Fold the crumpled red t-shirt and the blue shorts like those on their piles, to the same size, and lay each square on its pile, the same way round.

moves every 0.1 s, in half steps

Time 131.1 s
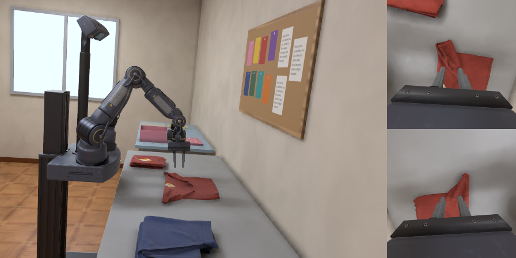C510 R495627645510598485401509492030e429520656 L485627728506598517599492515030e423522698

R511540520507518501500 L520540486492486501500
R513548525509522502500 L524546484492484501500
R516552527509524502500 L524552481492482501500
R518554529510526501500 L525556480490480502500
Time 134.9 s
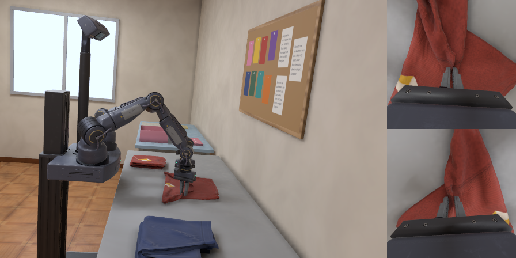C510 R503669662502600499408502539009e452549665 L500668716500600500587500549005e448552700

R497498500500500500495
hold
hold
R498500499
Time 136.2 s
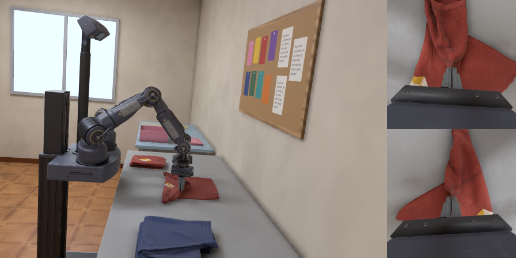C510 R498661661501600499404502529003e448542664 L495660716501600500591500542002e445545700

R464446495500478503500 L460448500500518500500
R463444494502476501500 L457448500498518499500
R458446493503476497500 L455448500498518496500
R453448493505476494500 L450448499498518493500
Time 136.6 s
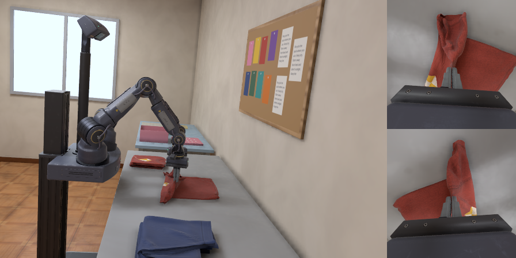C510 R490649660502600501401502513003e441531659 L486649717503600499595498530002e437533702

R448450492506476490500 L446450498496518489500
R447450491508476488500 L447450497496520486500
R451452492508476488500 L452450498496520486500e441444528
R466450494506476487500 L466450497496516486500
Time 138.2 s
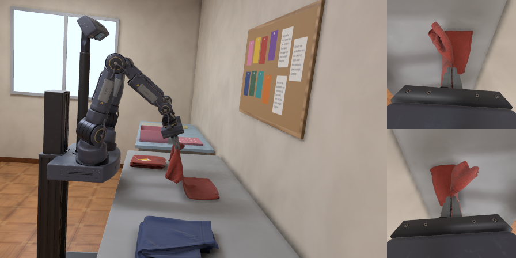C510 R491606659534592521408537489003e410505630 L485605718539591487592462511002e400505721

R504492501501500498500
hold
hold
hold
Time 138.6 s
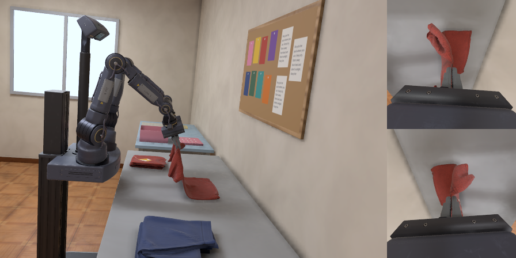C510 R491605659534591522408537489003e410505630 L486605718539591487592462511002e399505721

L497498500
hold
hold
hold
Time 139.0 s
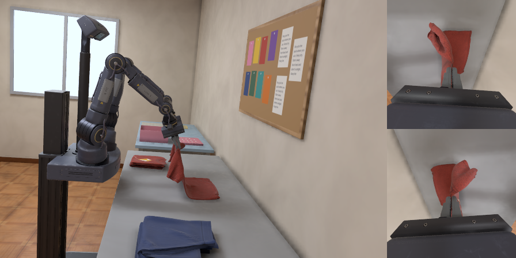C510 R491605659534591522408537489003e410505630 L485605718539591487592462511002e399505721

hold
hold
hold
hold
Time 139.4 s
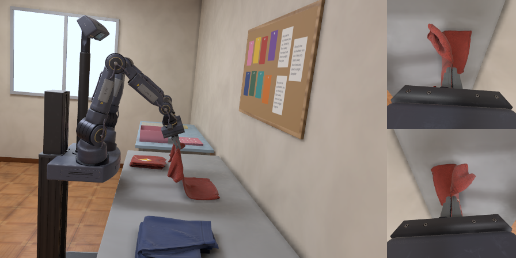C510 R491605659534591522408537489003e410505630 L485605718539591487592462511002e399505721

hold
hold
hold
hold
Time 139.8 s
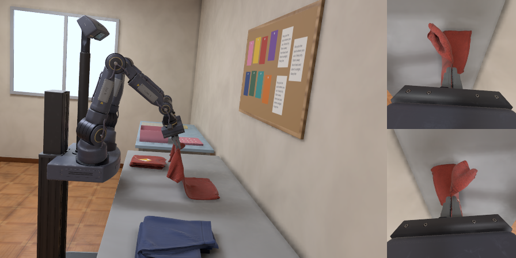C510 R491605659534591522408537489003e410505630 L485605718539591487592462511002e399505721

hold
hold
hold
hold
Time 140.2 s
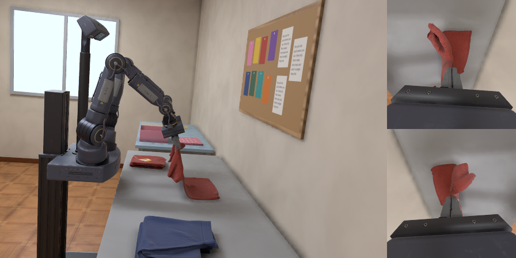C510 R491605659534591522408537489003e410505630 L485605718539591487592462511002e399505721

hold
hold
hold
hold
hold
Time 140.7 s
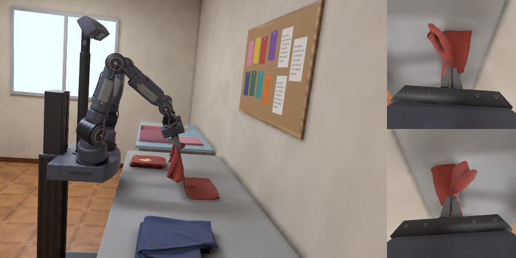C510 R491605659534591522408537489003e410505630 L485605718539591487592462511002e399505721

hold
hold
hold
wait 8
R506484500495498496500 L506484500504502498500
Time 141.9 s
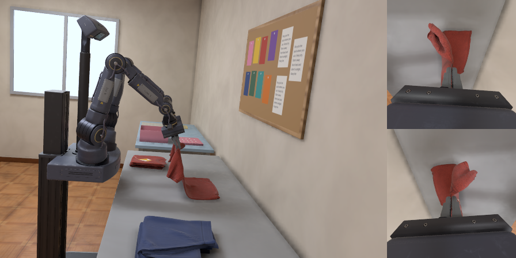C510 R491605659534591522408537489003e410505630 L485605718539591487592462511002e399505721

R517468502491494495500 L514468502510506498500
R526454504485492493500e491500526 L524454503517508496500
R534444503482490490500e489500531 L532446506520510496500
R540434506479488487500e491502532 L537434506522512493500
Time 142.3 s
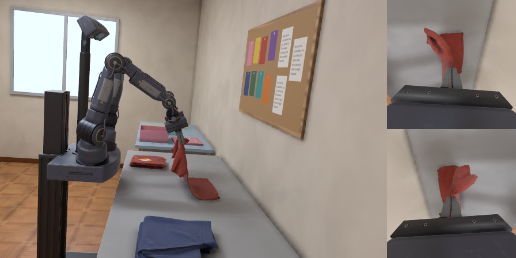C510 R497597660538591515411540481003e408505634 L490597719540591494592460502002e398505717

R544428504479488487500e495504530 L540428506525512493500
R544426504478488486500 L542426507526512494500
R544428504476488488500 L542426507526514494500
R544430504476486488500 L542428507525514493500
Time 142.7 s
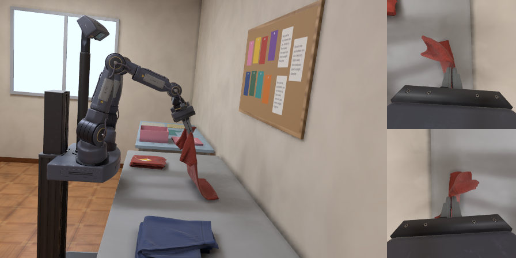C510 R506582661545589504417543466003e407506640 L499582720544589506589457486002e398506712

R546428502476486485500 L543428508526514491500e512508474
R544430501480486483500 L543430508523512488500e512508476
R544430504482486481500 L542430507522514487500e509506487
R544428504483486480500 L542428507522516484500e510504495
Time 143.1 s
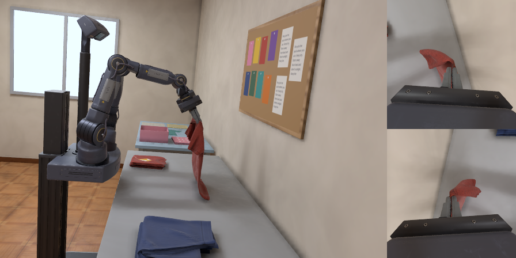C510 R516567661554584496426546451003e409507643 L509567722552584517584454470002e400507708

R543428505483486480500 L542430507520516483500e510504495
R541430504486484480500 L542432507520514483500
R541434504486484480500 L542434507520514486500
R538438502486486480500 L539438504520514486500
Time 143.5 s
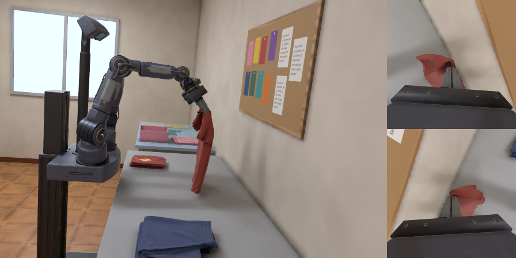C510 R526553662566575494439549438003e411508645 L518553723563575522574451454002e403508707

R533444505486488483500 L534444506517512486500
R526456504488490487500 L526454504513510488500
R519466503491492489500 L519466503509508492500
R508482499 L509482502
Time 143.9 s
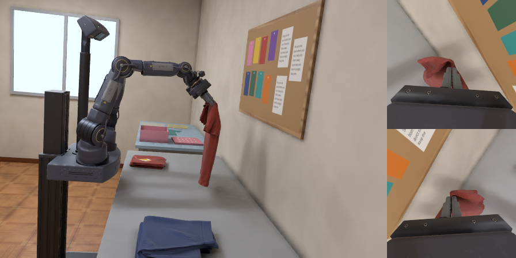C510 R532544663574567493449549429003e413509645 L525543724570567524567451444002e405509708

L502492501503502497500
L497498500501500498500
R497498500 L496498499
hold
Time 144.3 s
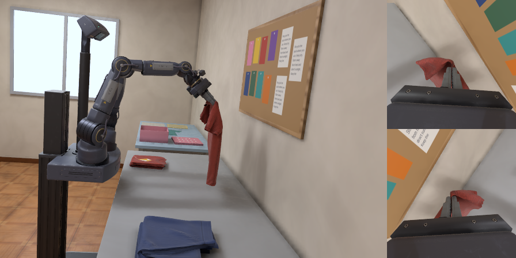C510 R532543663574567493449549429003e413509645 L525543724571566525566451443002e405509708

hold
hold
hold
hold
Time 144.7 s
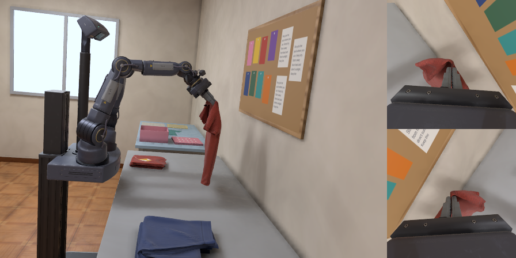C510 R532543663574567493449549429003e413509645 L525543724571566525566451443002e405509708

hold
hold
hold
hold
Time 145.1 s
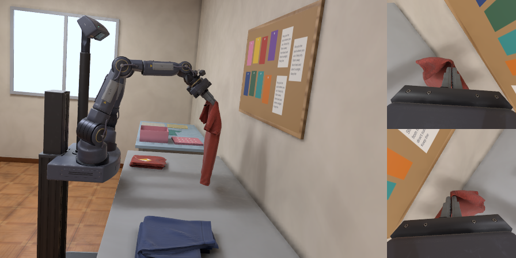C510 R532543663574567493449549429003e413509645 L525543724571566525566451443002e405509708

hold
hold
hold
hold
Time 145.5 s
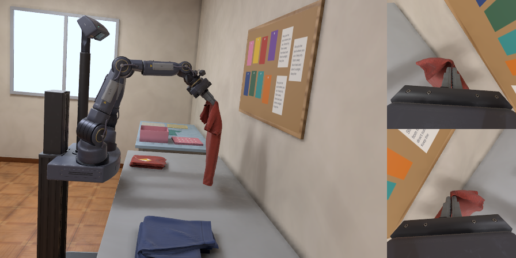C510 R532543663574567493449549429003e413509645 L525543724571566525566451443002e405509708

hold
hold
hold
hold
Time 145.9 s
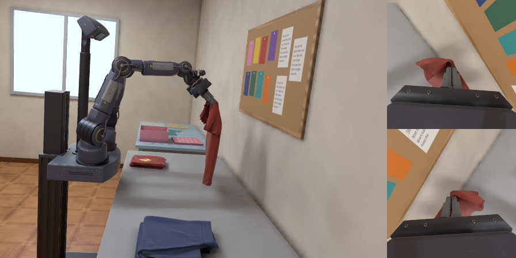C510 R532543663574567493449549429003e413509645 L525543724571566525566451443002e405509708

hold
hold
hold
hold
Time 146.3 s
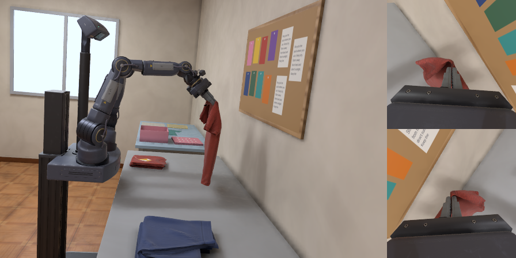C510 R532543663574567493449549429003e413509645 L525543724571566525566451443002e405509708

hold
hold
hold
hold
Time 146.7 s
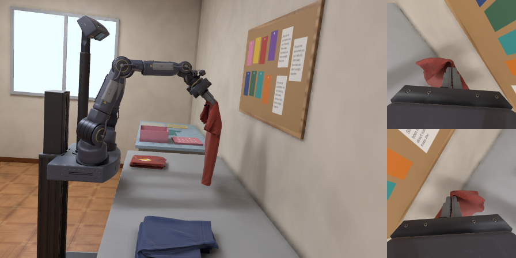C510 R532543663574567493449549429003e413509645 L525543724571566525566451443002e405509708

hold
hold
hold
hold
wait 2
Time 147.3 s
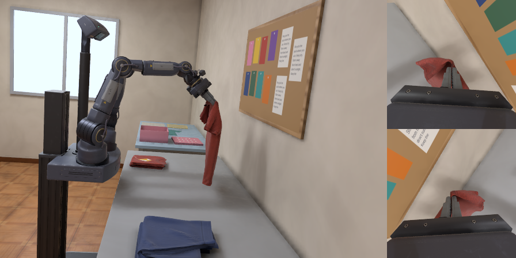C510 R532543663574567493449549429003e413509645 L525543724571566525566451443002e405509708

R521498503506502500500 L521498503494498498500
R547498504511506499500 L547500507490494496500
R571502506517508499500 L572502512485492495500
R579504510520510499500 L579502513481490494500
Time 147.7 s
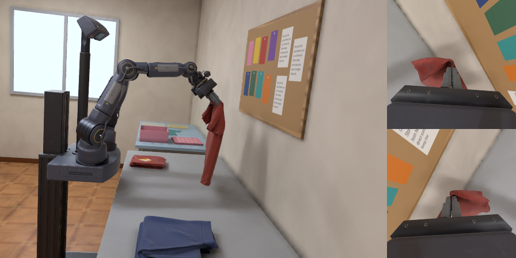C510 R541543664574567495447554435003e422513647 L534543725571567523567446449002e414513708

R577504509523512498500 L576504513475488492500
R571506506527512497500 L572508512474488491500
R559510506528514498500 L557510510474488491500
R544512504528514498500 L544510507474486491500
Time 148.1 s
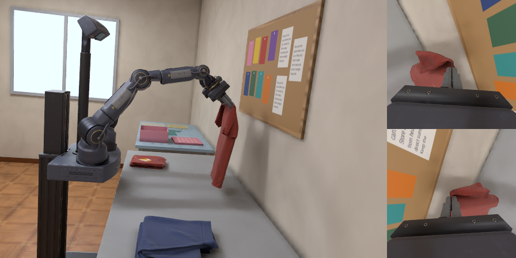C510 R557545665574567500442565451003e438523648 L549545728572567517568435466002e430523713

R531514503527514497500 L531512503474486491500
R523514501528514498500 L523516504474486493500
R514516502527514499500e514514502 L514516502474486493500
R506520502527512499500e505504504 L506520500474486493500e505504497
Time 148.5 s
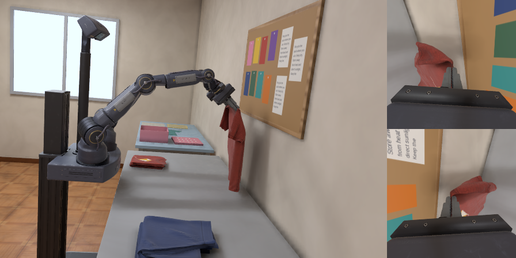C510 R563548666575566506438573471003e443527647 L555548728574566512567427486002e435527716

R494526500523512501500e493496502 L493524499477486496500
R479530497519512506500e486488498 L479530497482488500500
R450542494514512512500 L451544492483490507500
R426554491508510515500 L426556491487492512500
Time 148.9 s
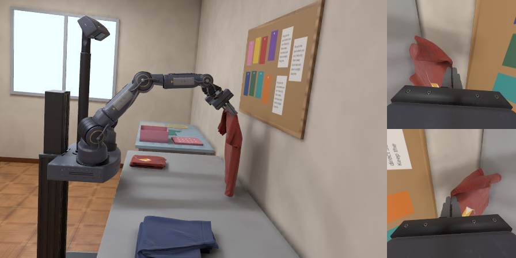C510 R559556666573568509433573487003e438523647 L552556728573568508568426503002e430523713

R418560490505506515500 L418560490493494515500
R424564490503504515500 L424562490495496515500
R433566489500502516500 L431566491497498516500
R434568491497500516500 L434570493498498514500
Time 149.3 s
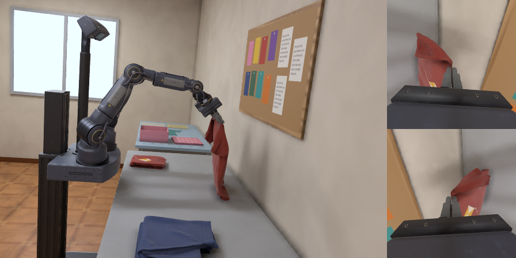C510 R543570664566575508426566491003e428515646 L536569726566575507575434509002e420516712

R436566492498500514500 L437568493498498514500
R437568493498500514500 L437568493498500514500e482490490
R437568493498500514500 L438566492498500514500
R438568492498500514500e486496507 L438568492498500514500
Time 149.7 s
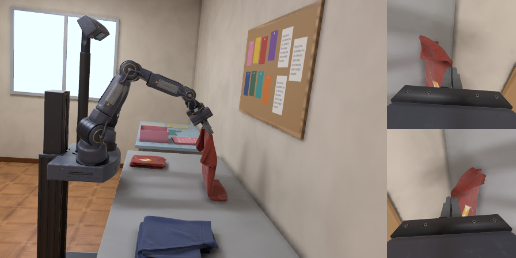C510 R530584662558581507419558490003e423512644 L523584724558581507581442510002e414513710

R440568493498500514500 L440568493498500514500
R440568493498500514500 L440568493498500514500
R440568493497500513500 L441568491498500514500
R441568491497500513500 L441568491498500514500
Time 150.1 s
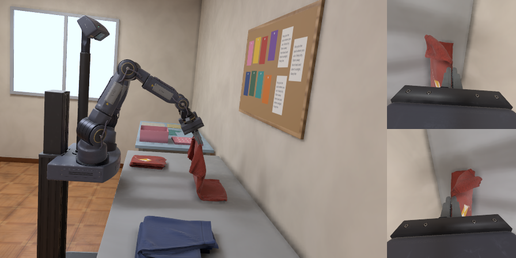C510 R518599661549587506414550489003e420511645 L511599723549587506586450511002e412512710

R446566493498500514500 L444564494499500513500
R451558495499500513500 L451558495498500511500
R460546494499500510500 L460546494499500510500
R470534495499500507500 L470534498499500507500
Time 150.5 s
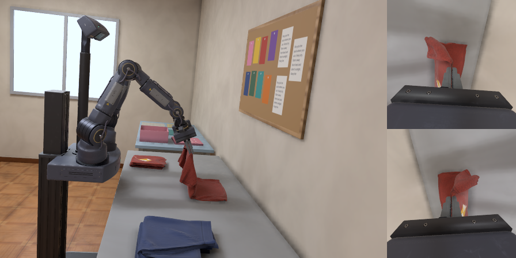C510 R508611660542591505410542489003e421512645 L501611722542591505590458511002e413512710

R483518498 L481518497
hold
R497498500
hold
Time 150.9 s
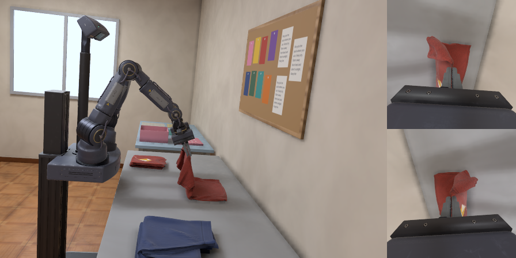C510 R506614659540591505409541489003e422512646 L499614721541591504591459511002e413512711

hold
hold
hold
B494500500
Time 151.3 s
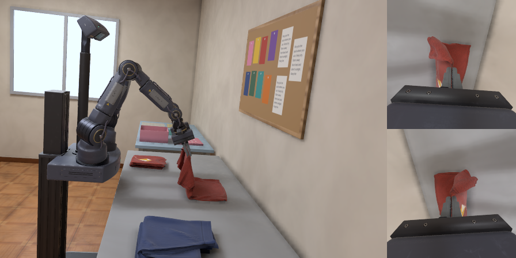C510 R506614659540591505409541489003e421512645 L499614721541591504591459511002e413512711

B480500499
B464500499
B453500499
B450500499
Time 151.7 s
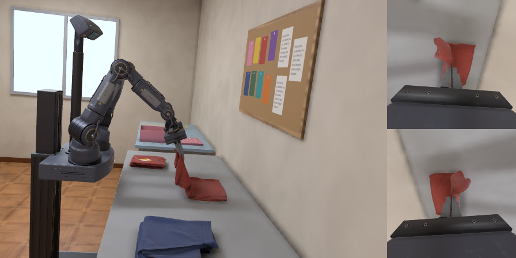C510 R493614657540591505409541489003e408511644 L486614719541591504591459511002e400512709

B459500499
B472500499
hold
hold
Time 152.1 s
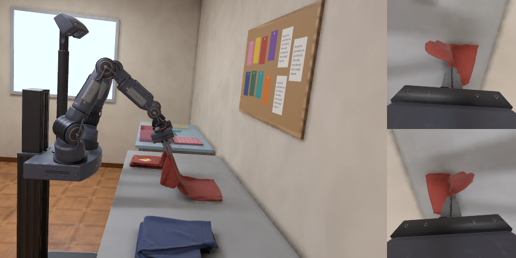C510 R480614655541591505409541489003e396512642 L473614717541591504590459510002e388512707

hold
hold
hold
hold
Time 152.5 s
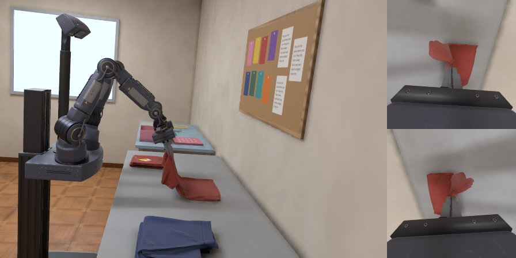C510 R481614656540591505409541489003e397512642 L474614718541591504591459511002e389512707

hold
hold
hold
hold
